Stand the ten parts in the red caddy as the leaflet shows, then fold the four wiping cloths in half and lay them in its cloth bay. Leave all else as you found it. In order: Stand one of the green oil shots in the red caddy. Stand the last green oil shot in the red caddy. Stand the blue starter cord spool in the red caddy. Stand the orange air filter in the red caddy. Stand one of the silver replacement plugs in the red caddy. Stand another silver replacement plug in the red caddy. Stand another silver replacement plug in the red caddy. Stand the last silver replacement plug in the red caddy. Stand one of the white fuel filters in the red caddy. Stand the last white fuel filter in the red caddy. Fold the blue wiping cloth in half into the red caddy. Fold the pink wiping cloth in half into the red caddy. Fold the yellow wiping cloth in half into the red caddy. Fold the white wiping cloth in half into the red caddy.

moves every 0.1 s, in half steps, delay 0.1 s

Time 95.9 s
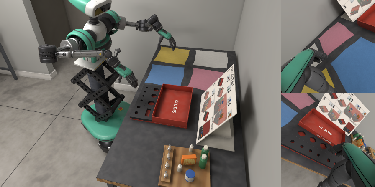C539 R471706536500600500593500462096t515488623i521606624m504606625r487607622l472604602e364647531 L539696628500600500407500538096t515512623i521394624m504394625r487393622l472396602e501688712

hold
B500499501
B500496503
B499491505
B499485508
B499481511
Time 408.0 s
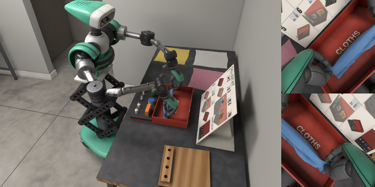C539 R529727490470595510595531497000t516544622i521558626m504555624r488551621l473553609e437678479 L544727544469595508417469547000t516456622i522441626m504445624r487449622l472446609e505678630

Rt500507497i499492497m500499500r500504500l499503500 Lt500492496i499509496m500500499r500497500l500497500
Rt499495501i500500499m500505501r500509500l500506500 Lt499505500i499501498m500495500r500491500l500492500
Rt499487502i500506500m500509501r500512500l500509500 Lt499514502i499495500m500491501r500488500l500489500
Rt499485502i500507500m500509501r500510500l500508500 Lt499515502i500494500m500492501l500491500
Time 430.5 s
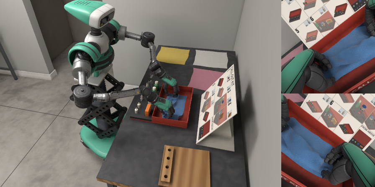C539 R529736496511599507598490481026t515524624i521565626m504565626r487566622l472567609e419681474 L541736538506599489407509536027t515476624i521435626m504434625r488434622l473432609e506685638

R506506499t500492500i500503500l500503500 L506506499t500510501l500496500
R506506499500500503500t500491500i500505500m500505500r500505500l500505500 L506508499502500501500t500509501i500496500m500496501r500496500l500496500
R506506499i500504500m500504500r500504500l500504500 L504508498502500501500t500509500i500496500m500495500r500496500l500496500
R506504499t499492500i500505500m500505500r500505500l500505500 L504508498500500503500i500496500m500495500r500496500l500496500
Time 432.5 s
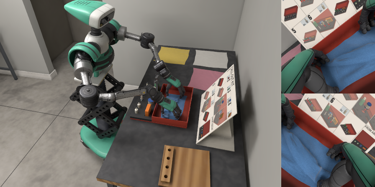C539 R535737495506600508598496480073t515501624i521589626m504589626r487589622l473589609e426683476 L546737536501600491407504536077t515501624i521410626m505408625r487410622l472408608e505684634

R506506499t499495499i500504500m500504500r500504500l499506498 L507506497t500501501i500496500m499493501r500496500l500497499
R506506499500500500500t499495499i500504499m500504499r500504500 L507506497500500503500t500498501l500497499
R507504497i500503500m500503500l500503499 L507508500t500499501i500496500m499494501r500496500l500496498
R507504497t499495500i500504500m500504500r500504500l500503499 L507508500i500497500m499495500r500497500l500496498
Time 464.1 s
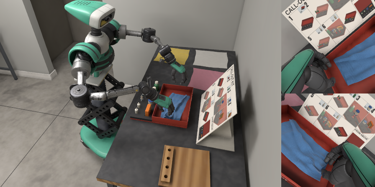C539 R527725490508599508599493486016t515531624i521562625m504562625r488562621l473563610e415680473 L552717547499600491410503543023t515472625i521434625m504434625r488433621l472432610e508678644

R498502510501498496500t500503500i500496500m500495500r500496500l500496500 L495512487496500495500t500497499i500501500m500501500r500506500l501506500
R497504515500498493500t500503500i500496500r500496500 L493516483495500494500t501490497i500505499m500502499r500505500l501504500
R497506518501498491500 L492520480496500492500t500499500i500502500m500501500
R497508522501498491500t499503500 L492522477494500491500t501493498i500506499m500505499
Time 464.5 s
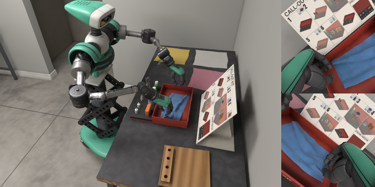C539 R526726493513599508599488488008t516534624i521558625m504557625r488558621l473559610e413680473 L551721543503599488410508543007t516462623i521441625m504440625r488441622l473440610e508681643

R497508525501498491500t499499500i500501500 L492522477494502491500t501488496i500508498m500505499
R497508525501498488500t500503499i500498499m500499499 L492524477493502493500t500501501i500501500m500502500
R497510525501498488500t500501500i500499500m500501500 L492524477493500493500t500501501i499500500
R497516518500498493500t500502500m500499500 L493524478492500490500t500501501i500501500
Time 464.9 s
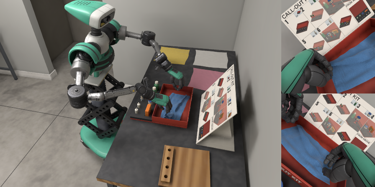C539 R526728499520597509598481489005t515536623i521556625m504556625r488557621l473559610e411680473 L550725538509598483411515543001t516460623i521444625m504443625r488442621l473440610e507684641

R499520512501498496500t501506499i500498500m500498500 L492526480494500491500t499504501i500499501
R501522506t501512496i500494498m500496499 L496528488496500495500t499504501
R500520503t500499501i500501500m500501500 L500528493
R502518501t499496502 L501526498
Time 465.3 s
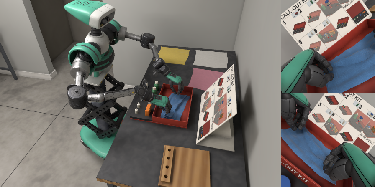C539 R526733500522597510597479490000t516542622i521554624m504554624r488557621l473559610e411681473 L549731535513597481412520543005t515463624i521443626m504443625r488442621l473440610e506688639

R502514501 L500522500e498504499
R501508498 L500516500
R500504500 L500508500
hold
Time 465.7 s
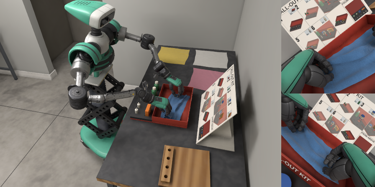C539 R527735500522597510597479490005t515537624i521557625m504557625r488557621l473559610e411682473 L549735534513597481412520543005t515463624i521443626m504443625r488442621l473440610e505689639

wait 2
R500500500 L502500501
R500502500 L501504498
R502504501 L501506498
R502506501 L500506500
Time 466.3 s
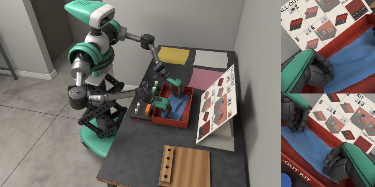C539 R527735500522597510597479490005t515537624i521557625m504557625r488557621l473559610e412682474 L550736534513597481412520543005t515463624i521443626m504443625r488442621l473440610e505689639

R500506500 L500504500
R500506500 L500506500
R500506500
R502506501t500499500 L501506498
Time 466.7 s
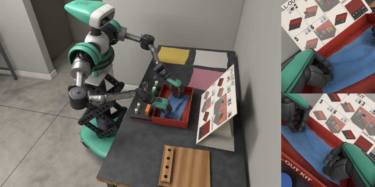C539 R527736501522597510597479490004t515538624i521557625m504557625r488557621l473559610e412683474 L550736534513597480412521543004t515462624i521443626m504443625r488442621l473440610e505690639

hold
R501506498 Lt500502501
Rt500497500
Rt500497501
Lt500503501
R503506500500500503500t500494501i500502500m500502500r500503500l500502500 L503506500t500505501i500499500m500499500r500499500l500499500
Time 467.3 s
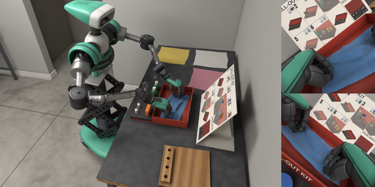C539 R527736501522597510597479490004t515538624i521557625m504557625r488557621l473559610e412683474 L550736534513597480412521543004t515462624i521443626m504443625r488442621l473440610e505690638

R506506499500500507500t500493501 L504506498502500504500t500506501
R508506499500500510500t500490501i500504500m500504500r500504500l500504500 L504506498503500507500t500508501i500497500m500497500r500498500l500497500
R508506499501500508500t500490501 L506508499503500507500t500508501
R507508500503500507500t500488501i500505500m500505500r500504500l500505500 L504508498502500504500t500509501i500497500m500497500r500497500l500497500
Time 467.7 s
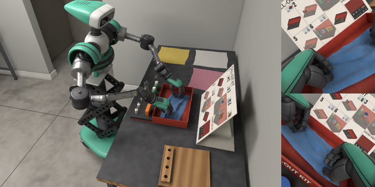C539 R528736500517598510598484490012t515534624i521561625m504560625r488561621l473563610e415684474 L550736534510598482411517543009t515464624i521441626m504441625r488441621l473438610e505689637

R506508499501500506500t500489501 L504506498502500504500t500509501
R506506499500500507500t500487501i500505500m500505500r500505500l500505500 L504506498502500504500t500511501i500497499m500497500r500497500l500498500
R506506499t500488501 L504508498502500504500i500498500
R506508499499500504500t500487501i500504500m500505500r500505500l500504500 L504508498t499510501i500497500m500497500r500497500l500497500
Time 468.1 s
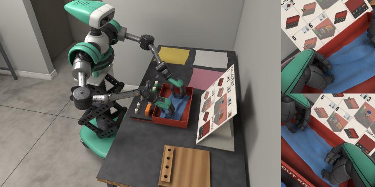C539 R529736500514598511599488490025t515526624i521566625m504565625r488566621l473568610e417684475 L551736533507598483411514543016t515469624i521438625m504438625r488437621l473435610e505689636

R506508499500500503500t500489501 L504508498503500502500t499510501
R506508499502500504500t499488501i500504500m500505500r500505500l500505500 L502508497t499511502i500497500m500497500r500497500l500497500
R506508499r500503500 L502508497502500504500
R506508499499500504500t499489500i500505500m500504500r500504500l500505500 L504508498t499510502i500497500m500497500r500497500l500498500
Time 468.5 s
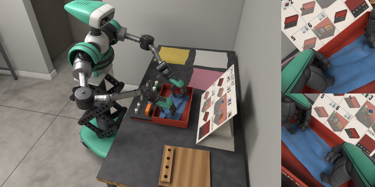C539 R531736500511599512599490490036t515519624i521570625m504571625r488571621l473573610e419685475 L552736533506599484411512543024t515474624i521435625m504435625r488434621l473432610e505688634

R506508499 Lt500509501
R506508499500500503500t500490500i500505500m500504500r500504500l500504500 L503508500502500501500t500510501i500497500m500498500r500497500l500497500
R506508499t500493500 L503508500i500498500
R506508499500500503500t500493500i500504500m500505500r500505500l500504499 L504508498502500501500t499509500i500497500m500497500r500498500l500497500
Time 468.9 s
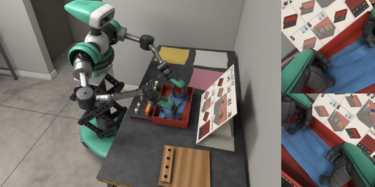C539 R532736500509599512599492490048t515512624i521575625m504575625r488575621l472577610e421685475 L552736533504599485411511544031t516478625i521432625m504432625r488431622l473430610e505688634

R506508499 L504508498t499508500m500498500
R506506499t500494500i500504500m500505500r500505500l500505500 L504508498500500503500t499508500i500498500m500497500r500498500l500497500
R506506499 Lr500498500
R506508499499500502500t500495500i500505500m500506500r500504500l500504500 L502508497t499507500i500497500m500497500r500497500l500497499
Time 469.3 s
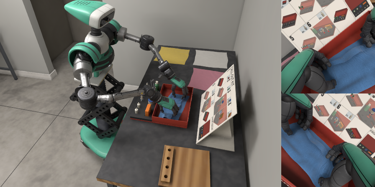C539 R533736500508599512599493490056t515508624i521579625m504579625r487580621l472583609e423686476 L553736533503599485410509544037t515481624i521430625m504429625r488429622l473427610e504687633

R506508499 L504506498
R507506497502500501500t500495500i500505500m500505500r500505500l500503500 L504508498502500501500t499506500i500497500m500497500r500497500l500497500
R507506497t500497501 L504508498
R506508499500500500500t500496500i500505500m500504500r500505500l501503500 Lt499505500i500497500m500497500r500497500l500497500
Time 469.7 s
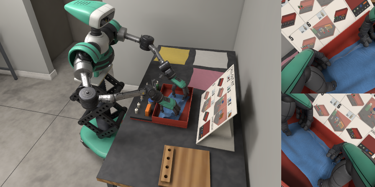C539 R534736500506599512599495490067t515503624i521585625m504585625r487586621l472587609e424686476 L554736532502599486410508544044t515485624i521426625m504426625r488426622l473423609e504687631

R506508499t499498500 L503506500502500501500i500498500
R506508499499500502500t500497500i500504500m500504500r500504500l501502500 L504508498t500505500i500497500m500497500r500497500l500498500
R506506499 Lt500504501l500498500
R506506499t500497500i500505500m500505500r500504500l499505499 L504506498500500500500t500504501i500497500m500497500r500497500l500497500
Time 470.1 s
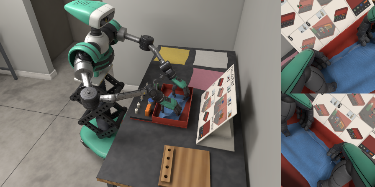C539 R535737500505599512599496490073t515500624i521589625m504588625r487589621l473589609e426686477 L554736532501599486410507544049t515487624i521423625m504423625r488423622l473421609e504687630

R506506499r500503500l499505498 L504508498t500503501l500498500
R507508497500500500500t500497500i500505500m500508501r500505500l499506498 L504508498500500500500t500503500i500497500m500496500r500497500l500497500
R508508499m500508501 L504508498m500496500
R508508499t500497500i500504500m500510500r500505500l500506498 L504508498t500503500i500497500m501495501r500497500l500498500
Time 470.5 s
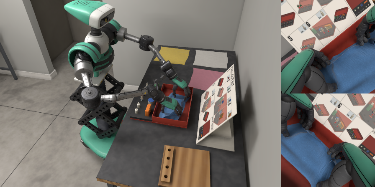C539 R536737500505599512599496490080t515498624i521594625m504592625r487594621l472594607e427687477 L555736531501599486410507544054t514490625i521420625m504420625r488420622l473417609e503687629

R507508497502500501500m500510500 L504508498502500501500m501495501
R507508497t500496500i500505500m500511500r500504500l500504498 L505508496t501503500i500498500m501495500r500497500l500497500
R506508499i500505500m500510500 L505508496m500496500l500498500
R506508499t500495500i500506500m500511500r500504500l500503499 L504508498t501503500i500497500m500496500r500497500l500497500
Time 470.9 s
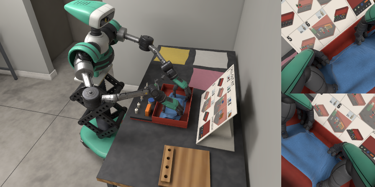C539 R538737500505599512599496490086t515497625i521599625m504598625r487599621l472599605e428687478 L556736531500599487410505544061t515493624i521418625m505415625r488417622l472415609e503687628

R508508499500500503500i500505499m500512499l500502499 L504508498m499500500
R508510499t501493498i500506498m500513498r500504500l500503498 L504508498500500500500t501502500i500497500m499500500r500497500l500497500
R506508499t501494498i500502500r500504500 L504508498
R506508499t501493498i500503500m499509499r500505500l500505497 L504508498500500500500t501502500i500497500m500498500r500497500l500498500
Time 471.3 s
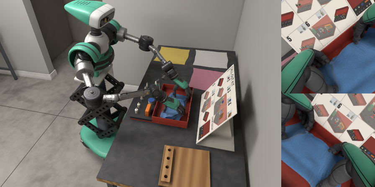C539 R539737500504599512599497490096t516492624i521605624m504611624r487604622l473600605e430687478 L556736531499599487410505544065t515495624i521415625m504415626r488414622l472411609e503686627

R507506497t501495498m500498501 L506508499
Rt500498499m500495501 L506508499r500499500
R503504500m500493501 Lm500496500
Rt499502500m500494501l499502499 Lt501500500
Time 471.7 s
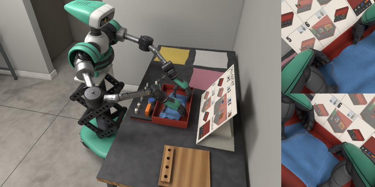C539 R540737499504599512599497490096t516487622i521604625m504610624r487607621l473602603e431688479 L557736531499599487410505544067t515496624i521413625m504415626r488412622l472410609e503686627

Rm500494501 Lt501499500
Rt500503500 Lm499496499
Rt500504501 Lt502498500m499496499
Rm500496502 Lm499495499
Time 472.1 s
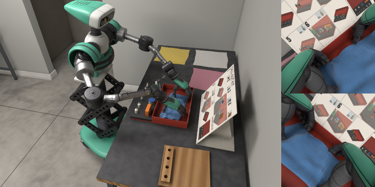C539 R540737499504599512599497490096t516490622i521604625m504607625r487607621l472604602e430688479 L557736531499599487410505544068t515496624i521413625m504414625r488412622l472410609e503686627

Lt502498500
Lt501498500m499496500
Lt501497500
Rm500496500
R500506500500500503500 Lt501497501
hold
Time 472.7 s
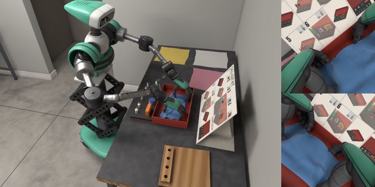C539 R540737499504599512599497490096t516492623i521604625m504605625r487607621l472604602e430687479 L557736531499599487410505544068t515495624i521413625m504411625r488412622l472410609e503686627

Lt501497501
Lm499498501
Lm499499501
Rt499500500 Lm499499500
Rm500498501 Lt500495500i500502500m500501500r500505500l500505500
Lt500489500i500505500m501503499
Lt500485499i500508500m501504499
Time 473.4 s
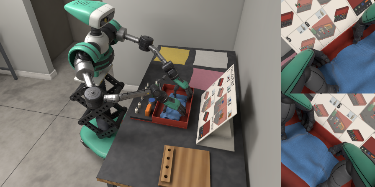C539 R540737499504599512599497490096t515492623i521604625m504605625r487607621l472604602e430687479 L557736531499599487410505544062t516490625i521416625m504412625r488416622l472415609e503686627

Rm500499501 Lm501505500r500503500l500502500
Lt499493500i500505500m500505500r500505500l500504500
Li500504500m500505500r500507500l500507500
Lt499498500m500505500r500507500l500507500
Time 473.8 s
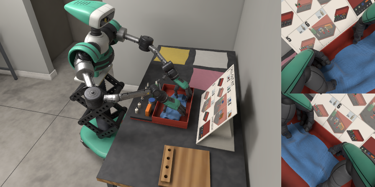C539 R540737499505599512599497490096t515492623i521604625m504605626r487607621l472604602e430687479 L557736531499599487410505544047t516482624i521422625m504418625r488421622l472420609e503686627

Rm500499500 Lt499499500i500502500r500505500l500505500
Rm501500500 Li500502500m500503500r500504500l500503500
L503506500500500500500m500502500r500503500l500503500
Rt500501500 Lm500502500
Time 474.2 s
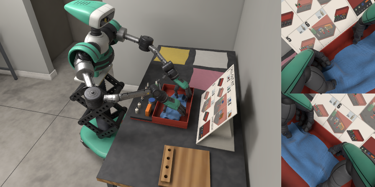C539 R540737499505599512599497490096t515492623i521604625m504606625r487607621l472604602e430687479 L557736531499599487410505544043t516481624i521425625m504422625r488427622l472425609e503686627

Lr500502500l500502500
Li500501500
Lm500501500l500501500
Lr500501500
Rt501500500m499500500 Ll500501500
Lr500501500
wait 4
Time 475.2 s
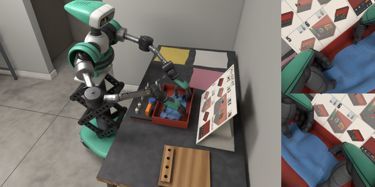C539 R540737500504599512599497490096t516492623i521604625m504607625r487607621l472604602e430687479 L557736531499599487410505544042t516481624i521426625m504424625r488430622l472428609e503686627

hold
hold
hold
Rt500501500
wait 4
R501500498m500499501 L500502500
R501494498 L500496500
R501482498t499500501 L498482499
R502466501t499507503i500497501m500497500r500497500l500498501 L496468499
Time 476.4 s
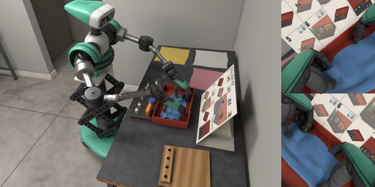C539 R540737499504599512599498490096t516492623i521604625m504606626r487607621l472604602e431687478 L557736531499599487410505544041t515481624i521426625m504424625r488430622l472428609e503686627

R499452502t499510502i500491501m500492500r500491500l500494503 L493454503t500503500i500497500m500498500r500496500l500496501
R499446502t500510501i500488501m500489500r500488500l500492504 L492444504t500509500i500491500m500492500r500488501l501491501
R500442500t500509499i500490499m500489499r500488500 L492440504t500513500i500488500m500489500r500483500l500484500
R502442501t500501499i500493499m500489499r500490500l500495502 L492444501i500490500r500486500l501489499
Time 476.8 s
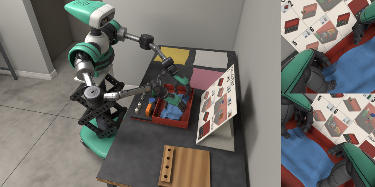C539 R540726499504599512599497490078t515502625i521593626m504597626r487597622l472597606e431684478 L556726531499599487410505544051t515486624i521420626m504419625r488422622l473421610e504682629

R500450500t500503500i500497500m500496500r500495500l501494503 L494452501
R499460502t500502500i500499500r500497500 L494460501l500498499
R500472500t500508500i500497500m500500501 L496472502
R500484500t500501500i500499500m500498500 L499484502e503488500
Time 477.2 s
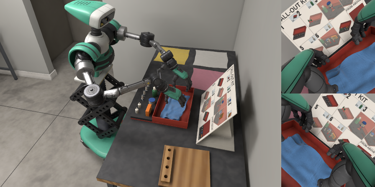C539 R540717499504599512599497490069t515506625i521589625m504591626r487589622l473591608e432682478 L554716531499599487410505544066t515494624i521413626m504413625r488412622l474415610e505679629

Rt500503500i500498500r500499500 L500494500e502490501
R500498500t500497500i500501500m500498500
Rm500499500
hold
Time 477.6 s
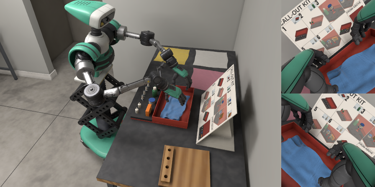C539 R540715499504599512599498490066t515507625i521588625m504588626r487588622l473590609e432682478 L554715531499599487410505544067t515494624i521413626m504413625r488412622l473414610e505677629

Rt500502500i500497500m500497500r500497500l500496501 L499500502t500496500i500502500m500503500r500502500l499498499
R501498506t500502500i500499500m500499500r500495500l500495501 L500498507i500501500m500501500r500504500l499500499
R502496511t500507500i500496500m500498500r500496500 L504496515t501489500i500505500m500503500l499500499
R506492523500502500500t500499500i500499500 L508492530t500498500i500503500m500502500l499499499
R509490533t500505500i500496500m500497500 L511490544502502501500t500492500i500504500m500503500l499497498
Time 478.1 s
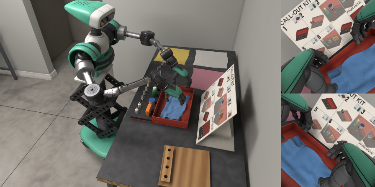C539 R540715501504599512599498490060t515510625i521585625m504586626r487584622l473586610e433682478 L555714533499599487410505544057t515487624i521416626m504415625r488415622l473417611e506677633

R511486547497502500500t500499500i500498500 L515486562502504501500t499503500i500501500m500501500l499497498
R513482555497504500500t500504500i500498500m500499500e531492512 L519482574502504501500l499496498
R517480566497504500500t500499500m500499500e537490516 L520478583502504501500i500499500l499496498
R518476571497504500500 L521478588l499496498
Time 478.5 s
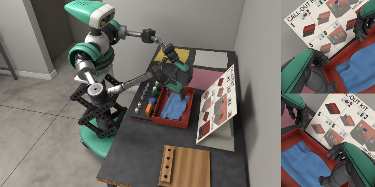C539 R544711513504599511599498487056t515512625i521583625m504584626r487584622l473585610e439681481 L559711549498599488411504546057t515489624i521417626m504417625r488416622l473417611e509678646

R519476574497504500500 L523478589502504501500l499497498
R519476577499504502500i500501500 L523480589503504500500l499497498e498490572
R520476575500504500500 L521478588503504500500l499497498
R519476574498504499500 L521476588503504502500l499496498
